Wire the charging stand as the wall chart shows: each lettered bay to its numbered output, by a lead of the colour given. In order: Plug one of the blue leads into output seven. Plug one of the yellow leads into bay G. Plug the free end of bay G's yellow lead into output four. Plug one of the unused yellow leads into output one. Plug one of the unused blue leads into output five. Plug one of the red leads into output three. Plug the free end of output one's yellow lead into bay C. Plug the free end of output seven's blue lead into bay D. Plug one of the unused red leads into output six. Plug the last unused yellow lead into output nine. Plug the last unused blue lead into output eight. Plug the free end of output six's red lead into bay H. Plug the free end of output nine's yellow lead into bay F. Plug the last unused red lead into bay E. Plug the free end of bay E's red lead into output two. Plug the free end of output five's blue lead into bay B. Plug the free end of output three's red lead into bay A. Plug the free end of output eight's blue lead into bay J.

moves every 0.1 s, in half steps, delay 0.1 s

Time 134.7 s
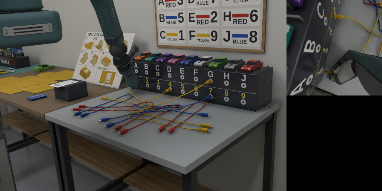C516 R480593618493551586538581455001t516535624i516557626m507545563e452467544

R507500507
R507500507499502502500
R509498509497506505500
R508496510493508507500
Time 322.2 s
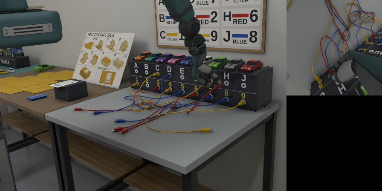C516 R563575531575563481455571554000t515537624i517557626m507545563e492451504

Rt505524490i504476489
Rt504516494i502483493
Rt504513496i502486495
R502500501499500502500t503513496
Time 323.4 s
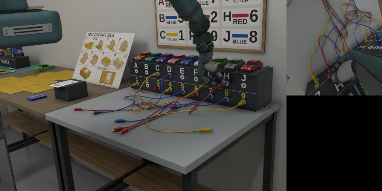C516 R568576536570568479447569550000t516536625i516557626m507545563e493458506

Rt501516495i502485495
R505498503t501518493i503482493
Rt501520493i504480492
Rt501522491i504477490
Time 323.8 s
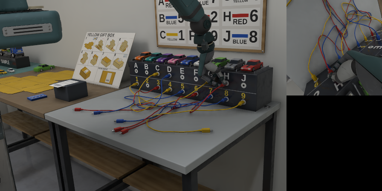C516 R568577537569569479446569548000t516536625i516558626m507545563e493460506

R504498501500500500500t501525490i503474488
Rt501527488i501472486
Rt502525490i502474488
R500502503t502519493i502480492
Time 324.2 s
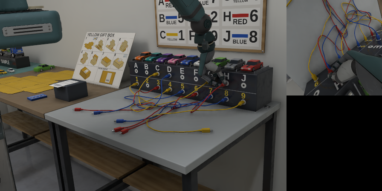C516 R569576537569569479446569548000t516537624i517557626m507545563e493460506

R499504502t501515495i502484494
R499504502503494492500t501513496i502487496
R498504499506490485500t501511497i502489496
R498502499507486480500t500509497i502490497
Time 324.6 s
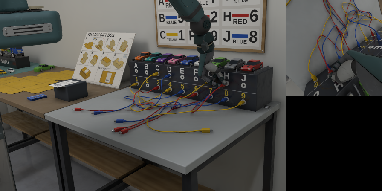C516 R568577537571568480446569548000t516536625i516558626m507545563e493459506

R498502499505486482500t499507498i501492498
R500502500504492488500t499506498i501493498m500500502
R502500501502496494500m500499503
Rm500499504
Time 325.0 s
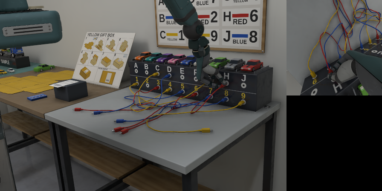C516 R568577537579560489451574546001t516536625i516558627m507545563e492456506

R502498501
Rt499509497i501491497m500500502
Rt500519493i503481492
R502498501499500502500t502530487i506471486
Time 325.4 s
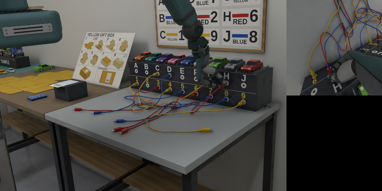C516 R568577537580559489452574546000t516535625i516558626m507544567e492456506

R507494505492498511500t503536482i507465481m500500498
R510490507487496522500m500500497
R514490508487494518500
R516494509493496510500m500501498
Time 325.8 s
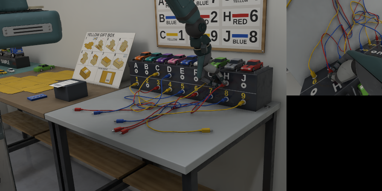C516 R569577537575564487445572542000t516537624i516557626m507544566e493457506

R515496510497498505500
R516496511499498502500
R516496511
R516496511500498500500t501533483m500500499
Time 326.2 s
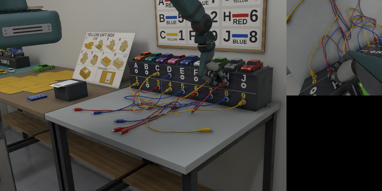C516 R569576538572568486440571538000t517538624i517557626m507545564e493460506

hold
hold
hold
R503500502t500531485i506465481
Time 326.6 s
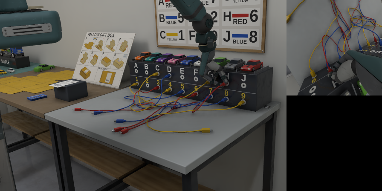C516 R570576538571569486439570537000t517538624i517558626m507545563e493462506

R497502498500500500500t500529486i506467482
R497502498t500528487i506468483
Ri505469484
R498500499t500528488i506470485
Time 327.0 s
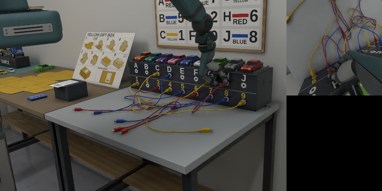C516 R570576538572568486439571537000t516537624i516557626m507545563e493461506

Rt500525490i505473488
Rt500526489i505472487
Rt501527488i506471486
hold
hold
R498500499
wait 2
R500500500t500514495i503485494
R500500503t501500500i500499500
Rt500498500i500502500
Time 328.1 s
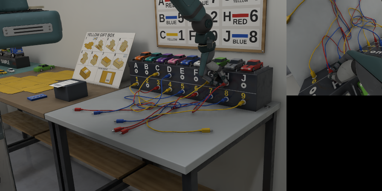C516 R570576538572569486440571537000t515537624i516557626m507545563e493461506

R497498500t500496500i499504500
R482486497500498500500t499492499i499509499m500500502
R464474489501500498500t499492500m500500504
R455474471506514495500t500496500i500504499m500500505
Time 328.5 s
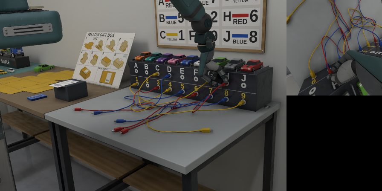C516 R568576538571569487439570537006t516532625i515562626m507545563e493459506

R453486452513532492500t500499500m500497506
R460496442519544491500m499498505
R465500441521550491500i500499500m499499504
R469502444523552492500
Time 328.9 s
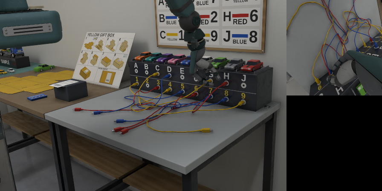C516 R559572529572566479451570553012t515528624i515566625m507543570e490446503

R471502440526552491500m500500502
R475500441527552490500m500500502
R478500441527552490500
R478500441529550491500m500501502
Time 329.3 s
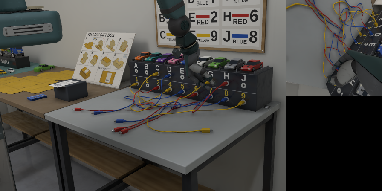C516 R554572518567566466476562575011t515528624i515566625m506543572e490440498

R479500439529550491500m500501501
R482500439529550491500
R483504437530548492500
R482508439531548490500
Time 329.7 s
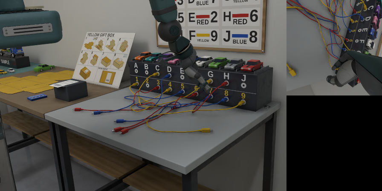C516 R548572504556571457515542589012t515528624i515566625m506543574e492437492

R481514440531548490500
R483522441534548490500
R485530445532546489500
R482542449531540487500
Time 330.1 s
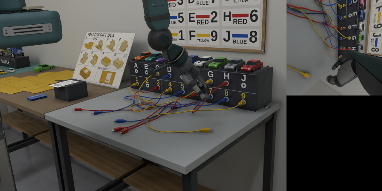C516 R544575493546578457548520586012t515528624i515566625m506543574e495440485

R484548457527534490500
R488534472516520494500
R496512488507508497500
hold
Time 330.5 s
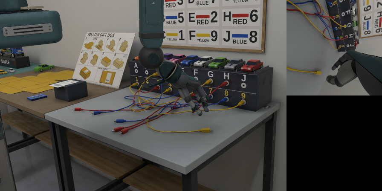C516 R541584484541583462567501574012t515528624i515566625m506543574e500449481

hold
R502530497497498498500t500497500i500503500
R506558495
R505564496497498498500
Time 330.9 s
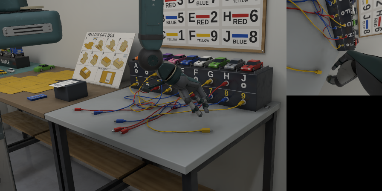C516 R541584484541583462568500573012t515528624i515566625m506543574e500452480

R503552500
R500538500498498499500
R500528500
R500516500
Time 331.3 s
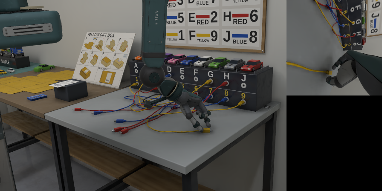C516 R542596483543581461567501574016t515525624i515569625m506544574e503463480

hold
hold
Rt501505500i500496500
hold
hold
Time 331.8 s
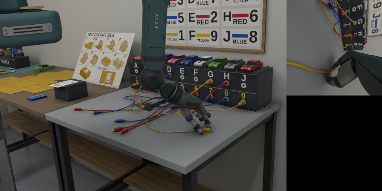C516 R542598483544581461567500575016t514525624i515568625m506544574e503465480

Rt501505500i501495500
Ri501495500
Rt501505500i501494500
Rt501505500i501493500
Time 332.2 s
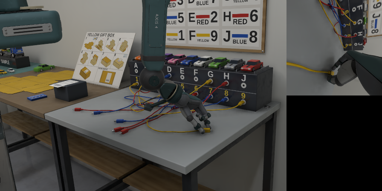C516 R542598483544581461567500575010t514530624i515566626m506543574e503465481

Rt501505500i501492500
Rt500505500i501491499
Rt500505500i501489499
Rt501505498i502489497
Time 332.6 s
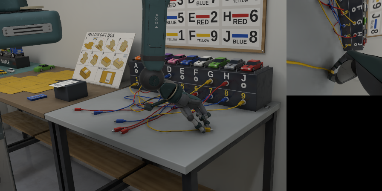C516 R542598484544581461567500575004t515535625i515564627m506543574e503465481

Rt502513495i504480493m500500497
Rt503521490i506472487
Rt502523490i505472487m500500497
Ri506472487m500500497
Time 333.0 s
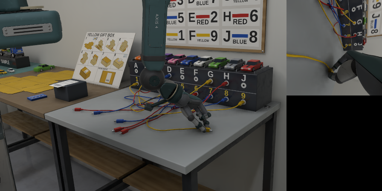C516 R542598484544581461567500575000t516538624i515560626m506544572e503465481

R497508498m500500497
R497498498m500500497
R497480498m500500497
R498458506500498500500
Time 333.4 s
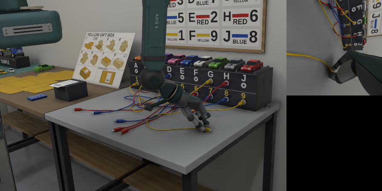C516 R542598484544581461567500575000t516539623i515560626m506544569e503465481

R498442520500496500500t501516494i504479492m500500497
R498450523500494500500t500509497i502486495m500500497
R501474513m500500497
R500494503m500501497
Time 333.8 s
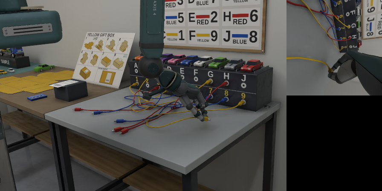C516 R542588487545581462565500576000t516538624i516560626m506544565e501455482

hold
hold
R495484528489484502500
R493470556479468502500
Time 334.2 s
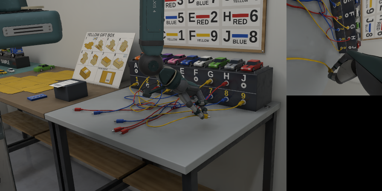C516 R542588487545581462564500577000t516537624i516559626m506545563e501454483

R491462572472458502500t500512496
R491464572472458502500t501515495i503483494
R491464572473458500500t500511497i502487496
R491468572474458502500t501513495i503484494
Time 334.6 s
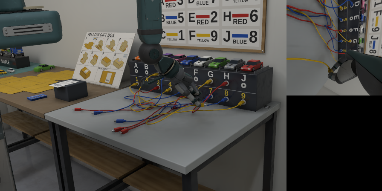C516 R540581499554575461542516589000t516537624i516559626m506545563e496446491

R489472575474458502500t500511496i502486495
R489478578474456499500t501513495i503484494
R489484578475456497500t501516494i503482493
R489492578477458498500t501518493i504479492
